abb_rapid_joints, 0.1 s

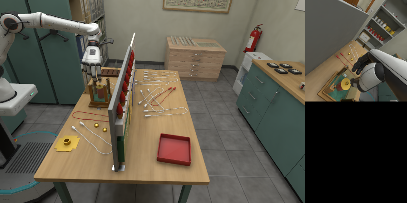R joints -16 32 71 -70 105 74, 696 45 205, 0 -1 -100, 8 -100 1, 24, tips 21 44 177, 34 89 179, 9 89 178, -14 57 94, -30 55 84. Torso joints 471. Base. Camera 993 -990 753, 5 82 -57, 100 -2 6
MoveAbsJ [-16.4,31.8,71.4,-69.7,104.7,74.1], vmax, fine, tool0;
g_MoveTo 24.5;
Set_thumb [21.2,43.7,176.7];
Set_index [33.7,89.5,178.6];
Set_middle [8.7,89.4,178.3];
Set_ring [-13.9,56.9,93.6];
Set_little [-30.0,55.1,84.4];
Set_torso [470.6];
Set_base [0.0,0.0,0.0];

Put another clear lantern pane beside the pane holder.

MoveAbsJ [-13.9,32.7,71.0,-69.8,106.6,75.1], vmax, fine, tool0;
Set_thumb [21.3,43.7,176.7];
Set_index [33.6,89.5,178.6];
Set_middle [8.7,89.5,178.2];
Set_ring [-13.9,56.9,93.5];
Set_little [-29.6,55.0,84.5];
Set_base [0.1,0.1,0.0];
